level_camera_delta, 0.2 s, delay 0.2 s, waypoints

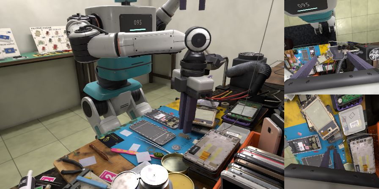R 121 306 513, -6 100 0, 38 3 -92, 14. L 204 -45 849, 0 100 0, 71 0 70, 128. Camera 341, -1 36 93, 100 3 0

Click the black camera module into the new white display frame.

R499514484494508506500 L500500501500500500500
